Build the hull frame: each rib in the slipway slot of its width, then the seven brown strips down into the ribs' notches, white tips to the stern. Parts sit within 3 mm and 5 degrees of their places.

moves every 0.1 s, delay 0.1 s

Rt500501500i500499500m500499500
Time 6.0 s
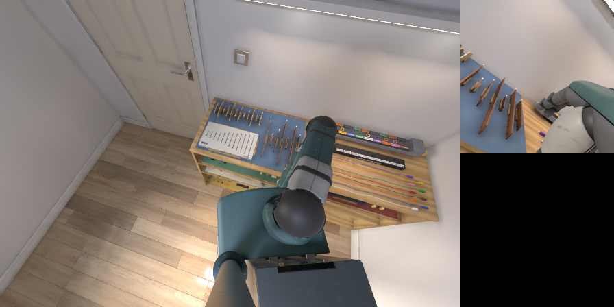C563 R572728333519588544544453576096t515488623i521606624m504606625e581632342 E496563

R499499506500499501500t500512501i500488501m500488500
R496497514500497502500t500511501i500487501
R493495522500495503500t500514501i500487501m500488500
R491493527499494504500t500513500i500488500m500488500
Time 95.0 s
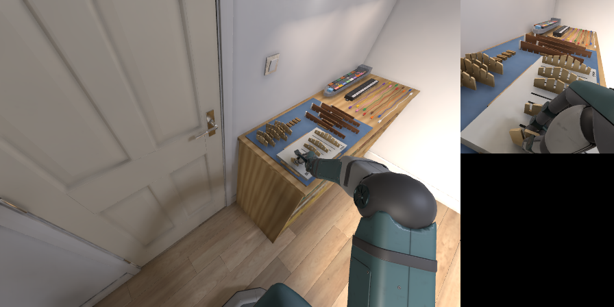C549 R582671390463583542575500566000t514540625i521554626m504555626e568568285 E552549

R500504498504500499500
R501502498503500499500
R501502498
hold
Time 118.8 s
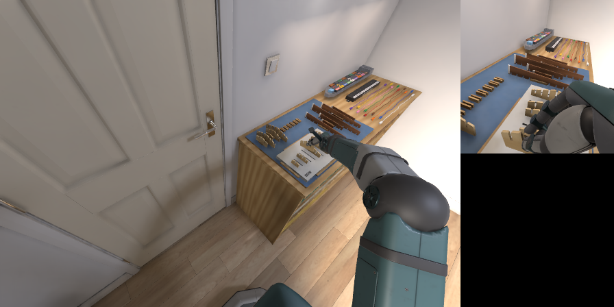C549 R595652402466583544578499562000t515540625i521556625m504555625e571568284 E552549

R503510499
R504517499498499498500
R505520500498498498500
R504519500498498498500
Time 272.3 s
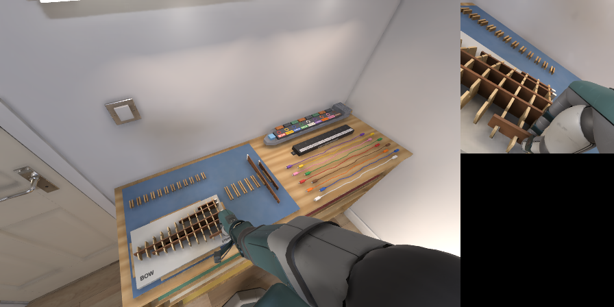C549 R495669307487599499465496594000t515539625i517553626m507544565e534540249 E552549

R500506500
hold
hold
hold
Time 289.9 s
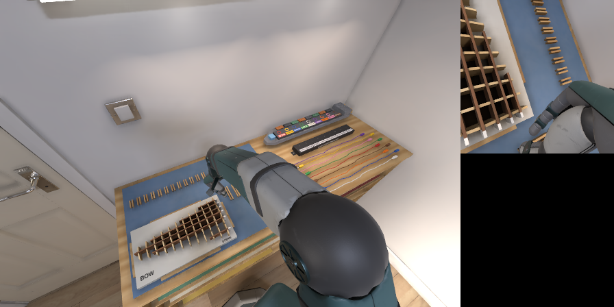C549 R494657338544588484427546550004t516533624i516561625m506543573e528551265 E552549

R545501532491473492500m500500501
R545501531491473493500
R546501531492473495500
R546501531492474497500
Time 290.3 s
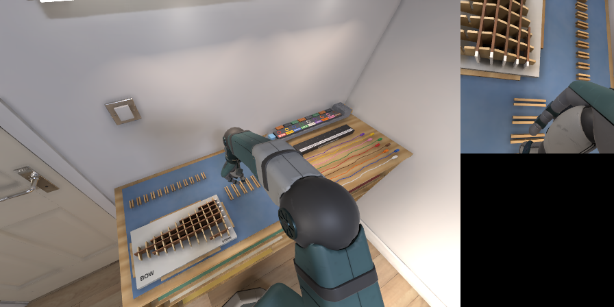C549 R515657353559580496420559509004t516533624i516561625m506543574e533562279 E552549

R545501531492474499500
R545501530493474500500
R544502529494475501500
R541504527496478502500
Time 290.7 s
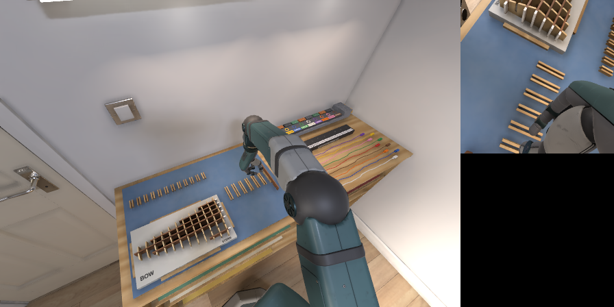C549 R532657365560580507423560478004t516533624i516561625m506543574e538571287 E552549

R533510522497482502500
R524514516498486502500
R513515509499492501500
R504512503
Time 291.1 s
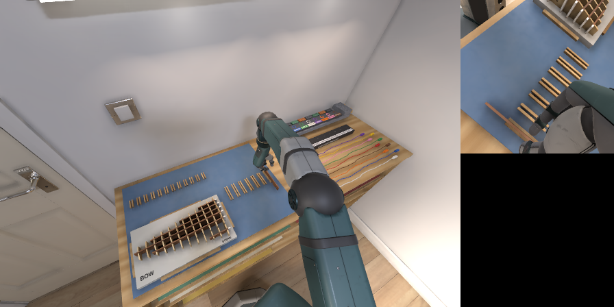C549 R544662374555582518429557458004t516533624i516561625m506543574e544582294 E552549

R500507500
hold
hold
hold
R499504500
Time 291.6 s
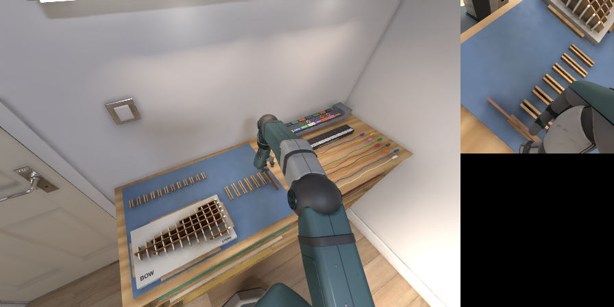C549 R545664375555582518430557457004t516533624i516561625m506543574e544584295 E552549

R500510501
R500516501
R500519501
R499518500
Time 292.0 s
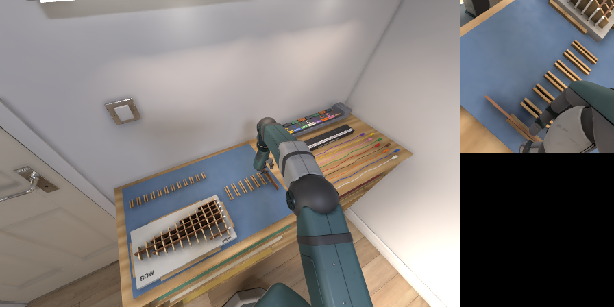C549 R545670375555582518430557457004t516533624i516561625m506543574e544587296 E552549

R500515500
R500511499
R500507500t499504500i500496500
R500504500
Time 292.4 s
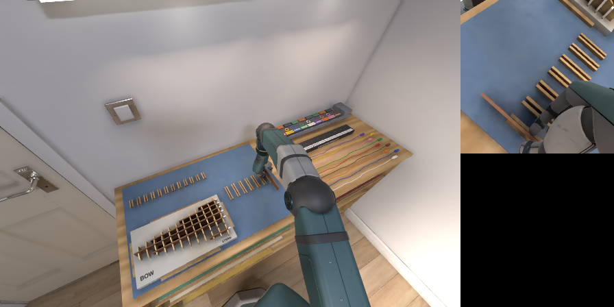C549 R545675375555582518430557457004t516533624i516561625m506543574e544589297 E552549

Rt500505500i501496500
R501501500t500501500i500499500
R501502500t501503499i501497499m500500499
Rm500500497
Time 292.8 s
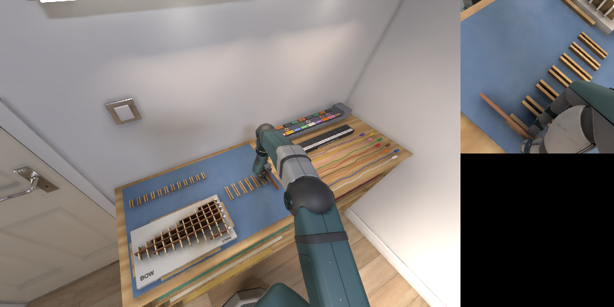C549 R545675375555582518430557457000t515536625i516557625m506543574e544590297 E552549

hold
Rt500503499m500500497
Rm500500497
R500500500
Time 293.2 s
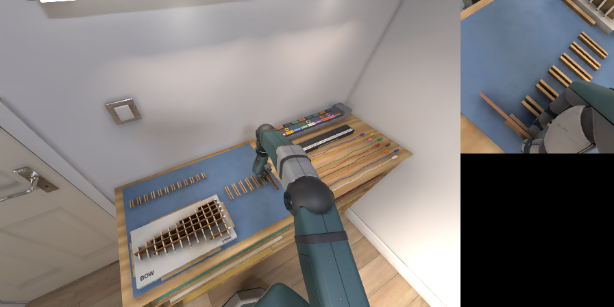C549 R545676375555582518430557457000t516537624i517557625m506544570e544590297 E552549

R500498500
R500497500
R500496500
R500496499
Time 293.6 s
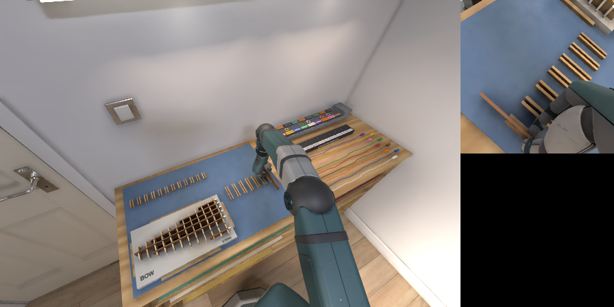C549 R545675375555582518430557457000t515537624i516557625m506544569e544589297 E552549

R499497499
R497497498
Rm500500499
R497498499
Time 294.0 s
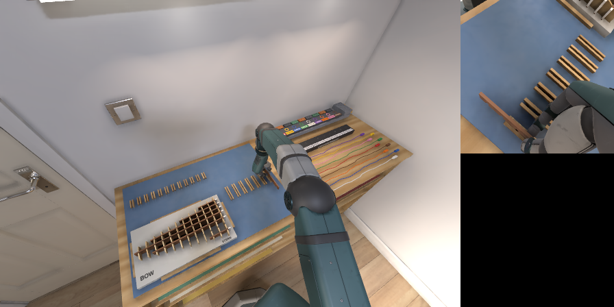C549 R544674374555582518430557457000t515538624i517557625m506544569e544588296 E552549

R498499499
R498498498
R498498498
R498497499
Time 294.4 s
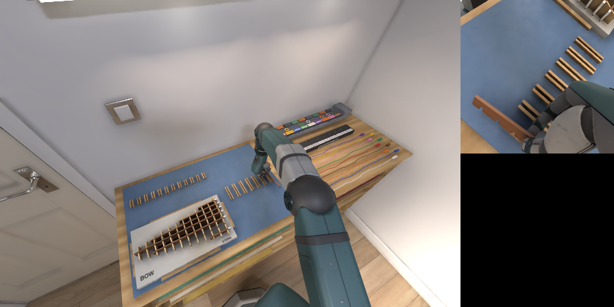C549 R543673374555582518430557457000t515538624i517556625m506544568e543587296 E552549

R499493499
R500487499
R500477500
R499468499
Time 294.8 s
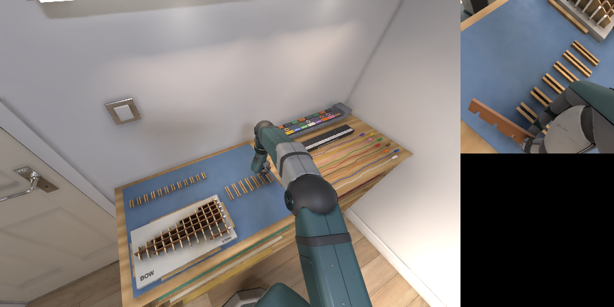C549 R542668374555582518430557457000t515538624i517556625m506544568e543585295 E552549

R492462492501505499500
R484461483503511499500
R475473474505518499500
R470488467506523499500
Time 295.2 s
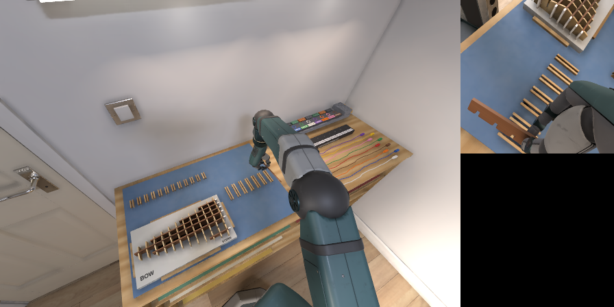C549 R538654369557581515426559466000t515538624i517556625m506544568e542576291 E552549

R467498465507525500500
R467500464508526501500
R467499464510527503500
R468499464511527505500
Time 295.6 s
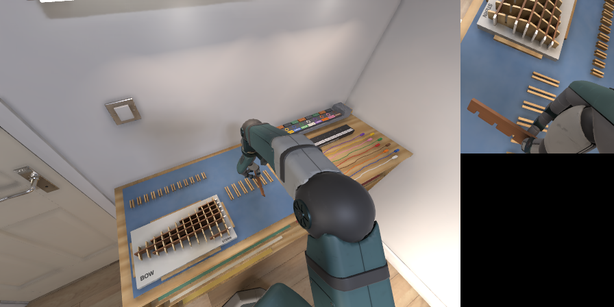C549 R523653352559581501419559506000t515538624i517556625m506544568e537557276 E552549

R468499464511527507500
R468499464511527509500
R467499463511527512500
R468499462511527514500
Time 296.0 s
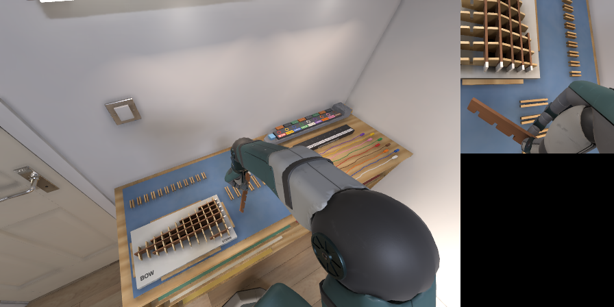C549 R512653339550587495422547541000t515538624i517556625m506544568e536548265 E552549

R468498462511527516500
R468498463510526519500
R468499462508524520500
R469500462507522521500
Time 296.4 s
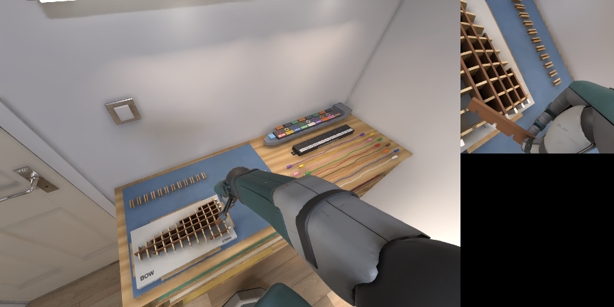C549 R497653322521598494437518576000t515538624i517556625m506544568e537538246 E552549

R470501464505519521500
R473502467502516520500
R477505473500512517500
R482509480499509513500
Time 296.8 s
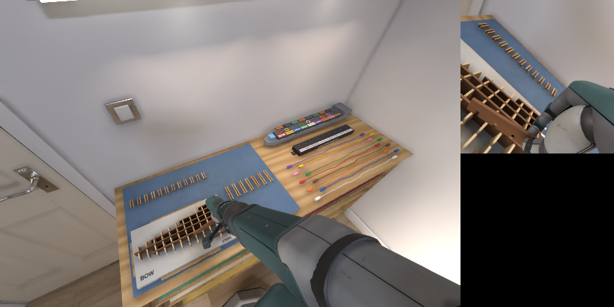C549 R486654309492600497454499589000t515538624i517556625m506544568e538535239 E552549

R489511488499505508500
R495510495
hold
hold
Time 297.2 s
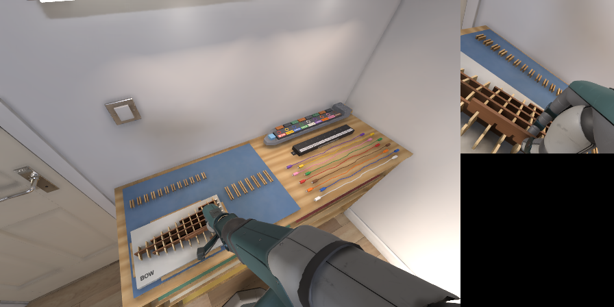C549 R483658306485599497459497591000t515538624i517556625m506544568e536536240 E552549

R500500499
hold
hold
R500500500
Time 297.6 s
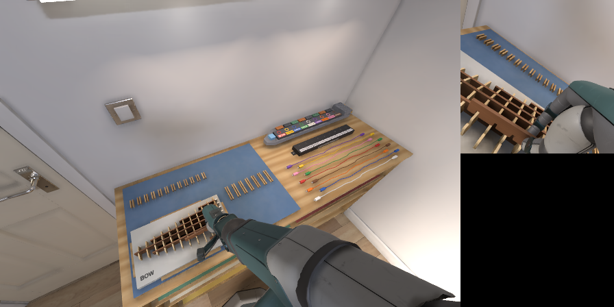C549 R483658305485599496458497591000t515538624i517556625m506544568e536536240 E552549

R500501500499501500500
R500502501499502501500
R500502501499502501500
R501502501499502500500
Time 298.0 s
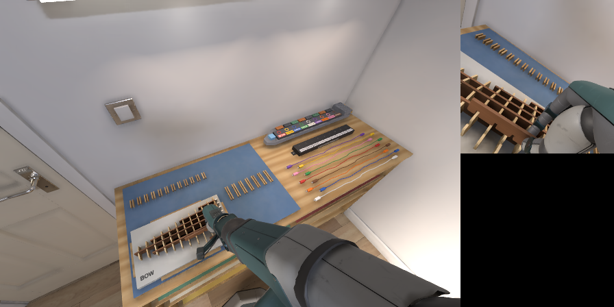C549 R483658306484599496460498592000t515538624i517556625m506544568e536536241 E552549

R501502500498502500500
hold
R500501500
hold
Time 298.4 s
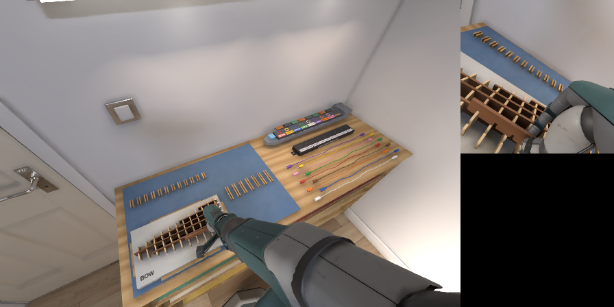C549 R483659306484599494462500592000t515538624i517556625m506544568e535537241 E552549

hold
hold
R500501501500501500500
R500503501
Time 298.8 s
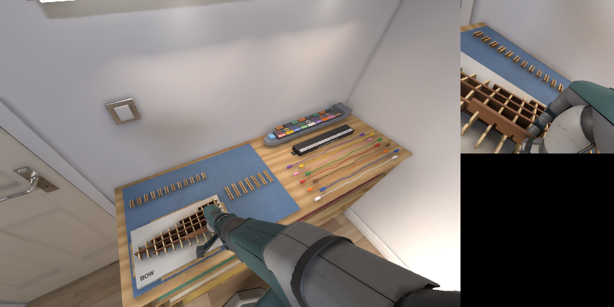C549 R483659306484599494462500593000t515538624i517556625m506544568e535537242 E552549

R500506501
R501507500500500500500
R501507499
R501505499
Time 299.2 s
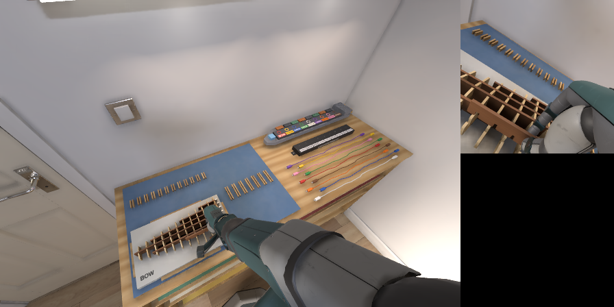C549 R483662306484599494462500593000t515538624i517556625m506544568e534538243 E552549

R500503499
hold
R500500500
hold
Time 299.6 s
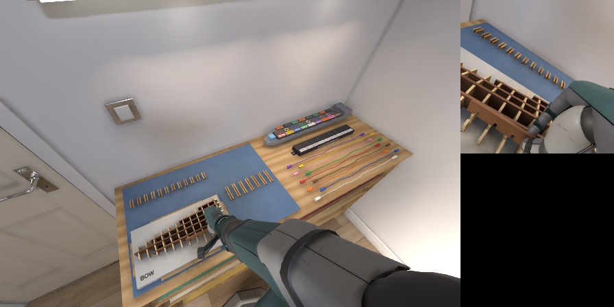C549 R483663306484599494462500593000t515538624i517556625m506544568e533538244 E552549

R500500500t500503499i500497499
R499503499501500501500i500496499m500500499
R498505498503500503500t500504499m500501498
R497507497504500504500m500500497
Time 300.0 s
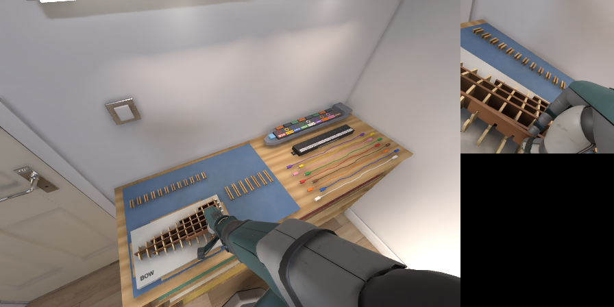C549 R482664306482598496462497593000t515539623i516555625m507544567e533539245 E552549

R497507497504500504500t501504499m500501498
R498507498504500503500i501496499m500500498
R499507499504500503500
R500507499504500503500
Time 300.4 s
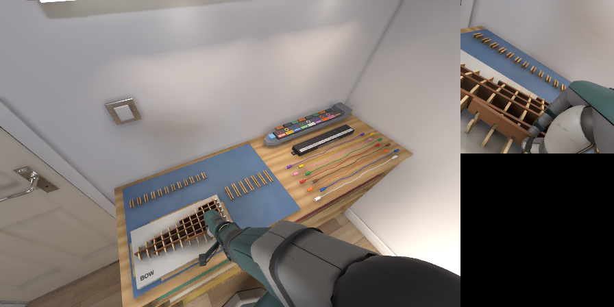C549 R481667305477597501463490592000t515539623i517554625m507544565e530540247 E552549

R500507498504500503500t500504499
R500508498504500503500
R500507499503501503500
R501505499502501502500
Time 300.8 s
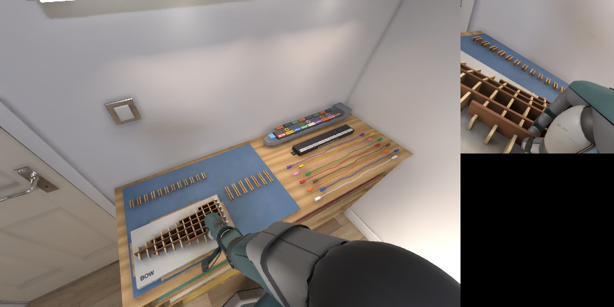C549 R481669305473596506464484592000t515539624i517555625m507544565e528542250 E552549

R501504500
R500503500
hold
hold
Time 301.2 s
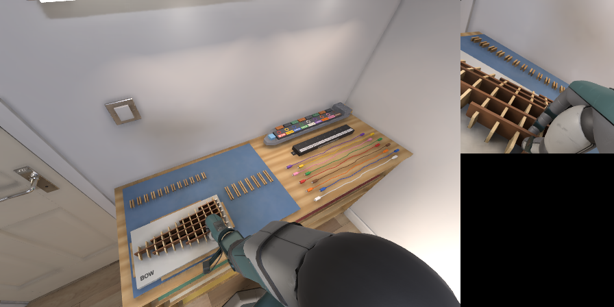C549 R481671305472596507464483592000t515540624i517555625m507544565e527543252 E552549

hold
R500501500
R500502500
R500501500t500501500i500499500
R500500500500500500500t500499500i500501500
Rt500496500i500503500
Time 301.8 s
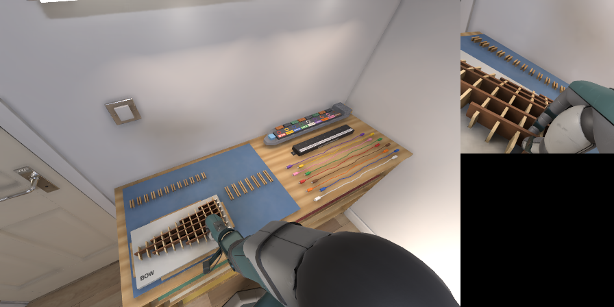C549 R481671305472596507464483592000t515540624i517555625m507544565e527543252 E552549

R500499500t500496500i500504500
R500496500
R500492500t499496501
R500483500t499496501i499503501
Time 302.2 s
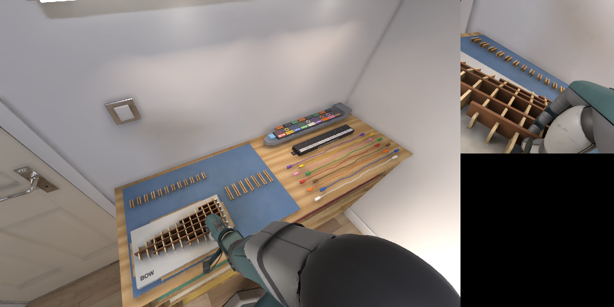C549 R481669305473596507464483592000t515537623i517558625m507544565e528542250 E552549

R500474499t500498500i499502500m500500501
R500464499500499499500t500498500m500498503
R500458499501497497500m500497504
R500460497503493494500m500500507
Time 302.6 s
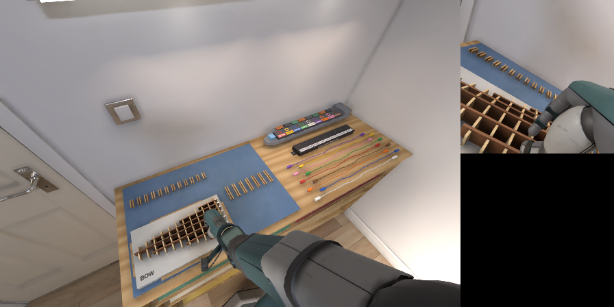C549 R481656305474596507462483591002t515534624i516560625m507542567e537536239 E552549

R501468496504489490500t500499501
R500475496504487488500m500501504
R500479496504487488500i499501500m500500502
R501481495504487488500m500500502
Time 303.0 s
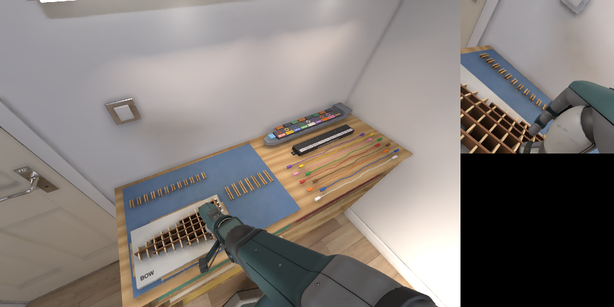C549 R482644303487599510445485582003t515533625i516560625m507543573e544532228 E552549

R501482494504487488500i500501500
R500482494504486489500
R500482495504486489500
R501482495504487489500
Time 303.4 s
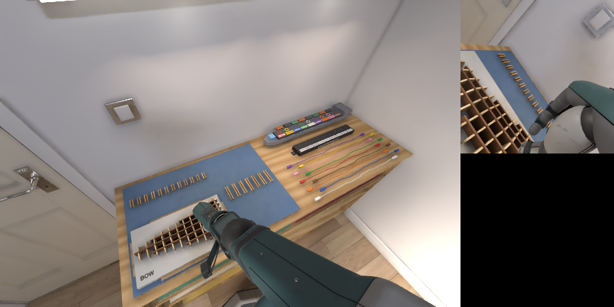C549 R483637301501599515428490569004t515533625i516561625m507543574e548532222 E552549

R501483495503487490500
R501485496503489492500
R500489497502491493500
R500493497501494495500
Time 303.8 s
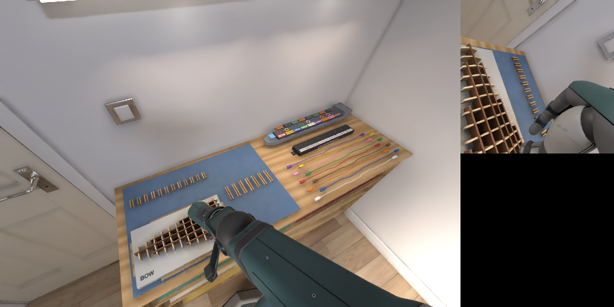C549 R484631300511597521417497556004t515533625i516561625m507543574e551531218 E552549

R500495498501496497500
hold
hold
hold
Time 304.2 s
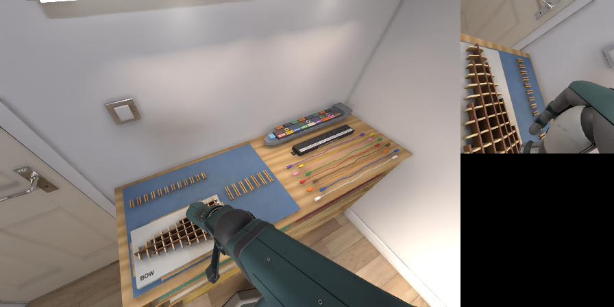C549 R484630299513597522415499553004t515533625i516561625m507543574e552531218 E552549

hold
hold
hold
hold
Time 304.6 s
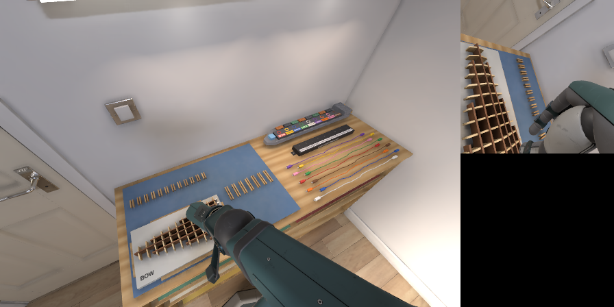C549 R484630299512597522415499553004t515533625i516561625m507543574e552531218 E552549

hold
hold
hold
hold
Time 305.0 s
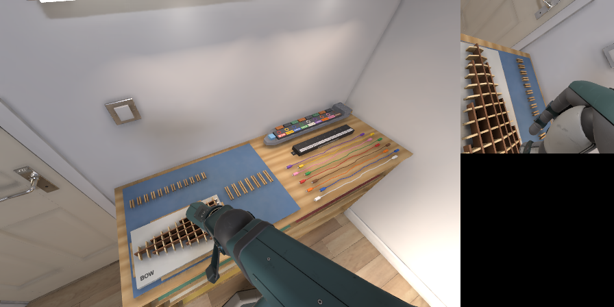C549 R484630299512597522415499553004t515533625i516561625m507543574e552531218 E552549

done
